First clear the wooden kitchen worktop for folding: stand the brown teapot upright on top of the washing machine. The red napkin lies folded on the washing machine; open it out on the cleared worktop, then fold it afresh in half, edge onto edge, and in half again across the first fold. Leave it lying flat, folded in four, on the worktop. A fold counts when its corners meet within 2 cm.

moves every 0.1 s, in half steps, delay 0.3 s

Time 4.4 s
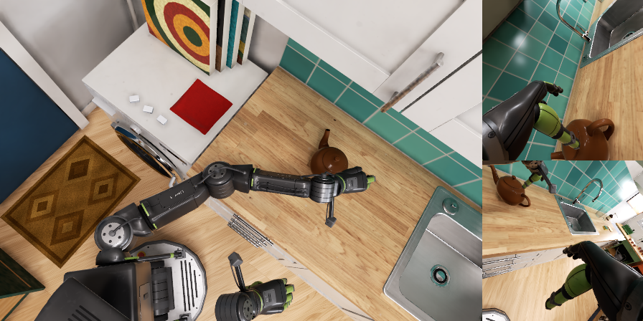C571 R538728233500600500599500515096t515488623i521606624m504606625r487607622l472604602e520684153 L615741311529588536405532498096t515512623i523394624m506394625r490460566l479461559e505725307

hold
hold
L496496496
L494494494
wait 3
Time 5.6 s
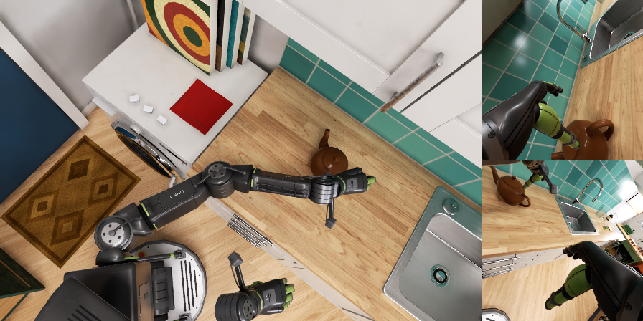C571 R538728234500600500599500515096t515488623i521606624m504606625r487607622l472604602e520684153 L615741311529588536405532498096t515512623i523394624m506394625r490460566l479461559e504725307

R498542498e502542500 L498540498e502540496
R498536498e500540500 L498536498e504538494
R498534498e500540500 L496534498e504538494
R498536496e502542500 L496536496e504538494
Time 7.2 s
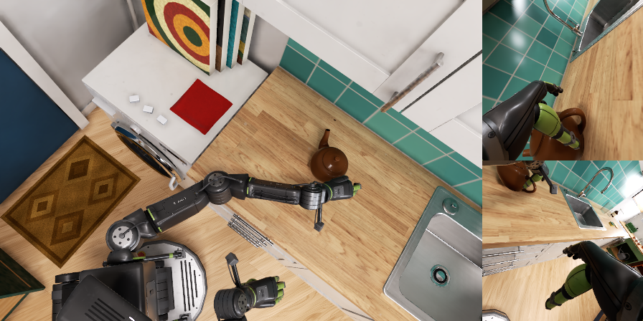C571 R538753234500600500599500515096t515488623i521606624m504606625r487607622l472604602e520709153 L615765310529588536405532498096t515512623i523394624m506394625r490460566l479461559e505750306

L486530496502500502500t500494500i501504500m500505500
L480530494t500496500i501501500m500505500
L472526492t500492501i500505500m500504500r500500499
L462514492t500498500i500501500r499500500
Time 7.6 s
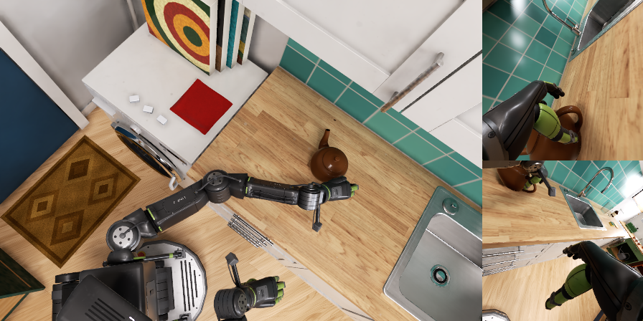C571 R538753234500600500599500515096t515488623i521606624m504606625r487607622l472604602e520709153 L614769310529588536405532498080t515502624i523408625m506404625r490460566l479461559e504752308

L454504490496498500500
L450500492492498500500
L448496496490500500500t500501500
L446494502488500502500r501500500
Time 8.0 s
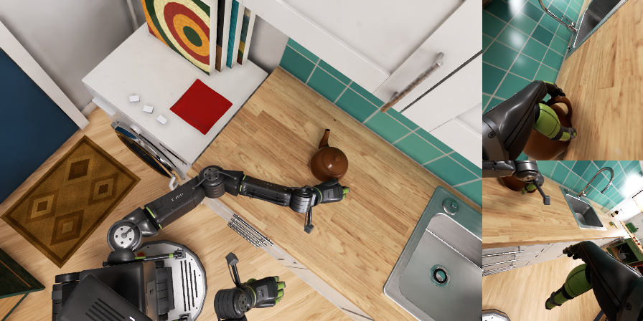C571 R538753234500600500599500515096t515488623i521606624m504606625r487607622l472604602e520709153 L608774309529588537405532498070t515495625i524411625m506409625r490460566l479461559e499757314

L446496508484498502500i499502500
L450494514484498500500e460502536
L450496520484500500500i499502500e458498536
L452494524484500500500i500501500
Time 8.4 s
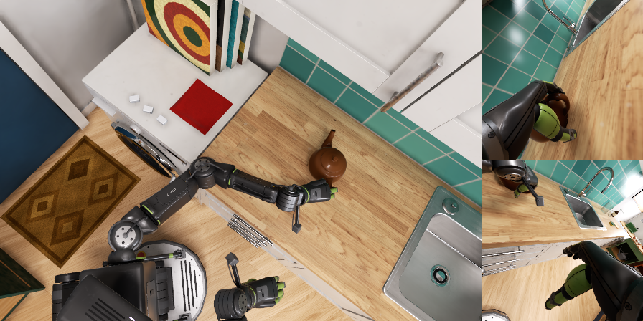C571 R538753234500600500599500515096t515488623i521606624m504606625r487607622l472604602e520709153 L597775308529591531405531496074t515497624i524408625m506410625r490460566l479461559e492760322

L456494528484498502500
L458496532484498502500i500499500
L462496538482498500500
L466496544482500500500
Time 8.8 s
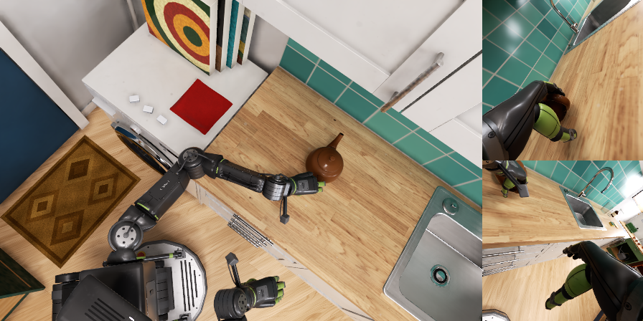C571 R538753234500600500599500515096t515488623i521606624m504606625r487607622l472604602e520709153 L586774313528594520405530491073t515497625i523410625m506409625r490460566l479461559e482760330

L470496546484500500500
L474494546484498500500m499499500
L478492544482496502500
L480484534480490500500m498497500r499500500
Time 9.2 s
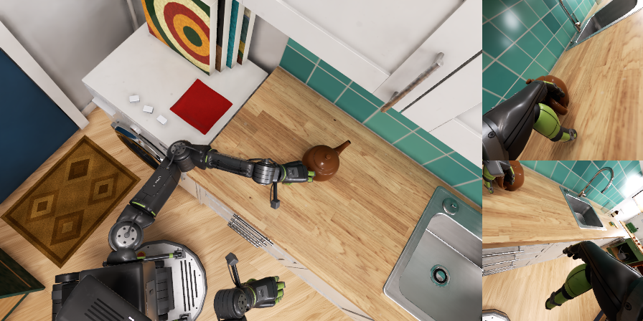C571 R537753234500600500599500515096t515488623i521606624m504606625r487607622l472604602e520709153 L578774320527596507405528488073t515497625i523409625m507410625r490460566l479461559e472760336

L480474518476484500500m497496500
L482468504474480498500
L482468496474478494500m499497500
L484480496474478492500m499499500
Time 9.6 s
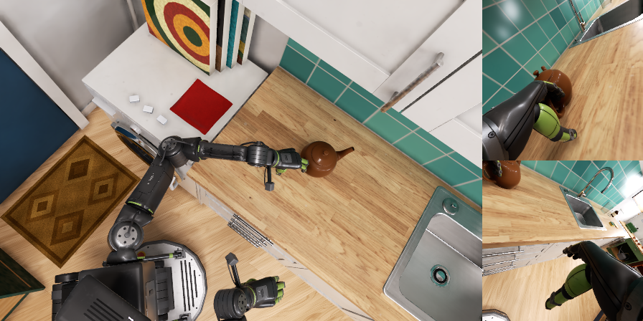C571 R538753234500600500599500515096t515488623i521606624m504606625r487607622l472604602e520709153 L573772329527596495405526481072t515497625i523409625m507411625r490460566l479461559e466759339

L490490500472480488500m501501500
L492498504472480486500
L494502506474478486500
L494502506474478488500m500502500e470500508
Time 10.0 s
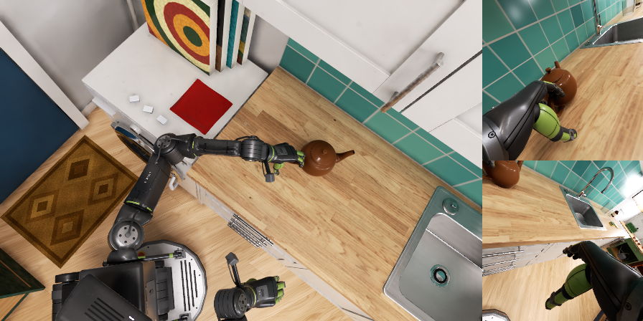C571 R538753234500600500599500515096t515488623i521606624m504606625r487607622l472604602e520709153 L569767329532593480410523462074t515497625i523409625m505407625r490460566l479461559e462759341

L492502504474480488500m499502500
L492504506474478486500
L494506506474478486500m498501500
L494506506474480488500
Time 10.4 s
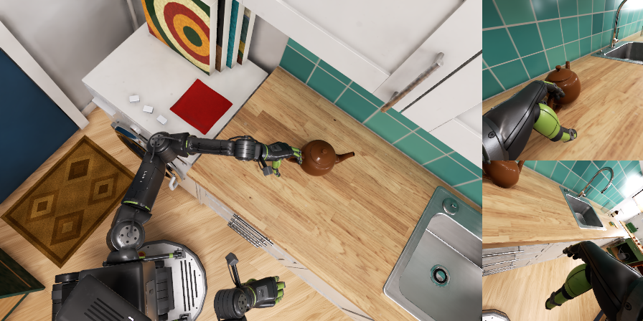C571 R538753233500600500599500515096t515488623i521606624m504606625r487607622l472604602e520709152 L569767329545583467420521444074t515497625i523409625m508409625r490460566l479461559e456760343

L494508506472480488500m497500500
L494508504472478486500
L494506504474478486500m498498500
L494504504476478484500
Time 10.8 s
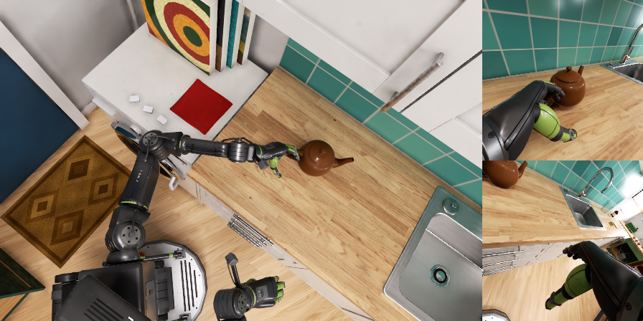C571 R537753233500600500599500515096t515488623i521606624m504606625r487607622l472604602e520709153 L568767331559570460432516429073t515497625i523409625m508410625r490460566l479461559e450760344

L496504504480478480500
L496508502484478478500m500498500
L496510502488478476500
L498510502488476474500
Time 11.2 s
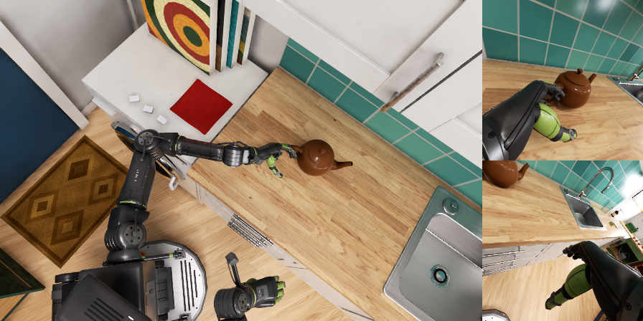C571 R538753234500600500599500515096t515488623i521606624m504606625r487607622l472604602e520709153 L567768332572555458446507416073t515497625i523409625m505410625r490460566l479461559e445761344

L500508502488476472500m501498500
L498508502490476472500
L498510502490478474500
L500510500490478476500e514572474
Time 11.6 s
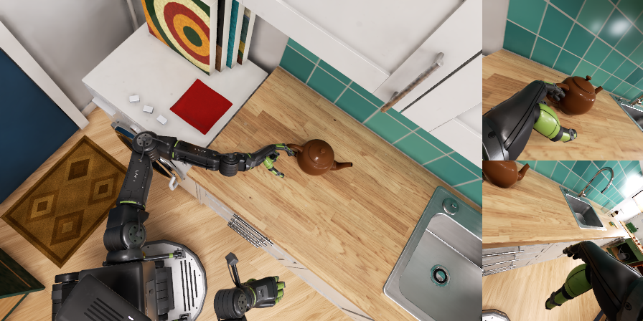C571 R538753234500600500599500515096t515488623i521606624m504606625r487607622l472604602e520709152 L567770333587536467462506408073t515497625i523409625m505409625r490460566l479461559e443765344

L500508502490480478500m500500501e516582466
L500506502492484482500e512568468
L498504500496488488500m500501500
hold
